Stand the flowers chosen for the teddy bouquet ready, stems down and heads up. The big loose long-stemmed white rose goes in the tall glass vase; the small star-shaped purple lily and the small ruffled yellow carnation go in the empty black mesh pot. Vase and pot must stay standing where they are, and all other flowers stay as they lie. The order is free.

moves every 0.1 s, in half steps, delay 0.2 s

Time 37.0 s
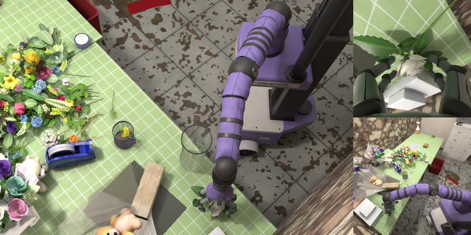C564 R553865339501597475599496488069t519457647i518543647m482542646r482458646e570790436

Rt500503500i500497500m500497500r500503500
Rt500508500i500492500m500491500r500509500
Rt500512500i500488500m500488500r500512500
Rt500512500i500488500m500488500r500512500
Rt500511500i500488500m500489500r500511500
Rt500501499i500496499m500497499r500504499
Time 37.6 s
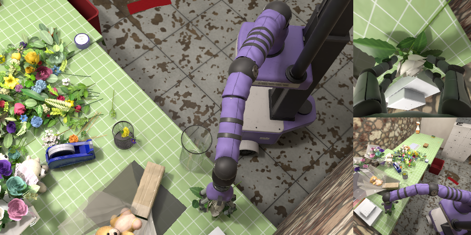C564 R553865339501597475599496488052t519467647i518535647m482534646r482466647e570790436

Rt500504498i500488497m500492498r500511497
Rt500509496i500480494m500486495r500518494
Rt500510497i500480495m500486496r500519495
hold
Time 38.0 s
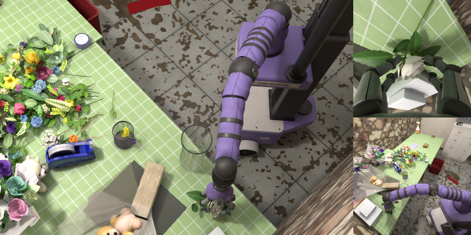C564 R553865339501597475599496488045t518471646i518533646m482526645r482469646e570790436

Rm500489497
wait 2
R500484500501502502500
R500464500500504504500
R503446501501508508500
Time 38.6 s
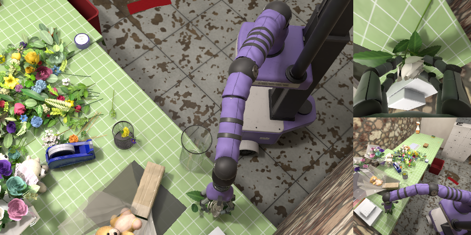C564 R553864339500597475599496487043t519473645i518532646m482525645r482469646e570790436

R502434506503514512500
R504420509504522518500
R505410515503528523500
R504408520503528527500
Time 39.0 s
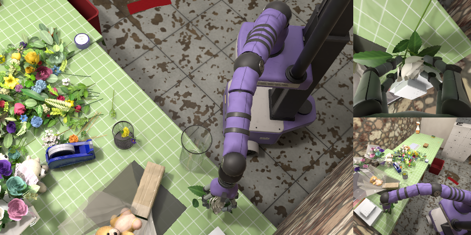C564 R553850340489597477597506476043t519473645i518532646m482525645r482469646e575780436

R504408524501528528500
R502410530501528528500
R501412532501528528500
R500414535500528530500
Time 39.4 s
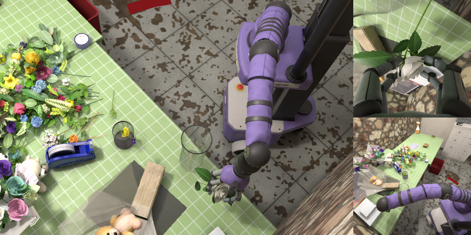C564 R553829346465592483586525456043t519473645i518532646m482525645r482469646e585766440

R499416538498526531500e537456519
R496416541497524532500e534458522
R491418543497524532500
R493420544495522533500
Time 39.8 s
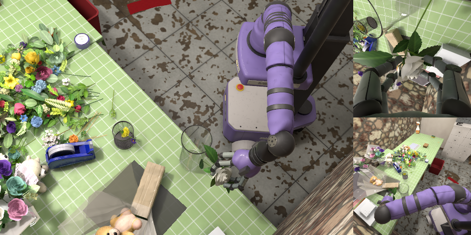C564 R551810355442581490568542440043t519473645i518532646m482525645r482469646e594756444

R489424546495522533500
R487426549495522533500
R486430548493520534500
R485430550492518536500
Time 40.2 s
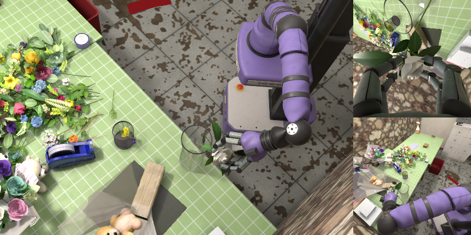C564 R548793365423563498545552428043t519473645i518532646m482525645r482469646e601748449

R483434551492518536500
R480440554491518539500
R477448553491516539500
R478464549490514537500
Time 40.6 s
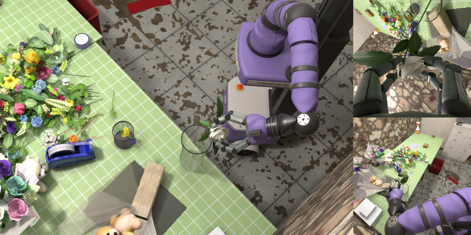C564 R544777377408540505519556419043t519473645i518532646m482525645r482469646e606741456

R479482542490514537500
R485502531493510529500
R492516517495506519500
R496512506497504512500
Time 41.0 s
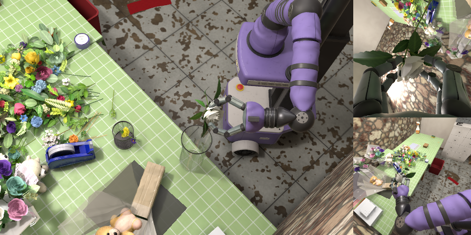C564 R539772386402516512498552414043t519473645i518532646m482525645r482469646e609739458

R500506500
hold
hold
R500500500
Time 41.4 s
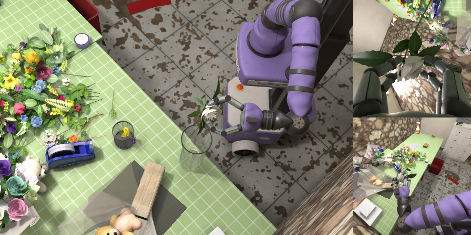C564 R539774387401510513493550414043t519473645i518532646m482525645r482469646e609740457

hold
R502508504
R505526511499500498500t500507499i500480495
R503550516
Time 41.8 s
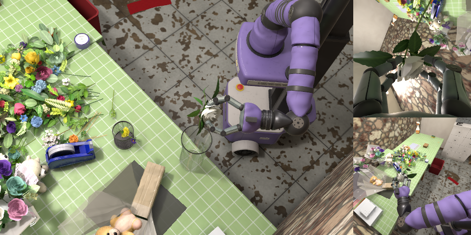C564 R539775387401510513494550414043t519473645i518532646m482525645r482469646e609740457

R499572518497502499500
R499586513
R498590510499500498500
R500586504498500496500
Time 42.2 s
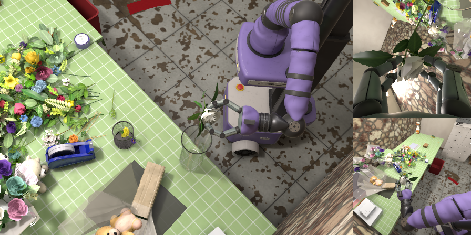C564 R539789390402511514493549413043t519472646i518532646m482525645r482469646e609742454

R503578501
R498566501500496496500
R493548499500488489500
R491532500500484485500
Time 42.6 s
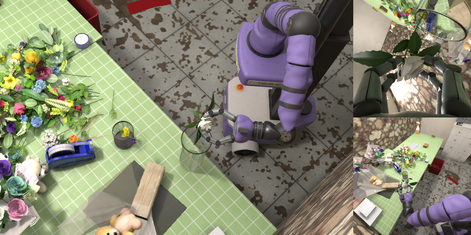C564 R539807391402514513496549413043t519472646i518532646m482525645r482469646e608748449

R492522501501486487500
R496514500501492493500
hold
R500500500499498498500
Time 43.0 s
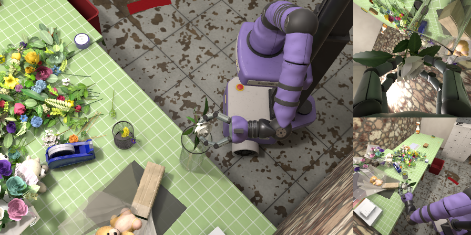C564 R537813390402522503508549413043t519472646i518532646m482525645r482469646e606745451

hold
hold
Rt500504499i500490498m500494499r500509498
Rt500501500i500499500m500499500r500501500
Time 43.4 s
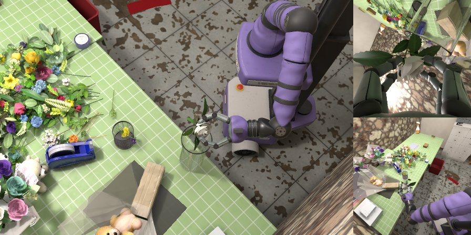C564 R537813390403523502509549413043t519472646i518532646m482525645r482469646e606745452

Rt500499500i500501500m500501500r500499500
Rt500498500i500501500m500502500r500499500
Rt500498500i500502500m500502500r500498500
Rt500497500i500502500m500503500r500498500
Rt500490500i500508500m500511501r500492500
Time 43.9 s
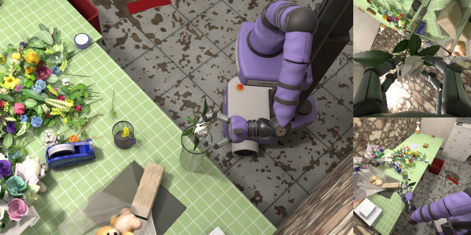C564 R537813390403523502509549413047t519470646i518534646m482527645r482467646e606745452

Rt500488500i500509500m500513501r500491500
Rt500491500m500511501r500493500
Ri500503500m500507500
Ri500499500
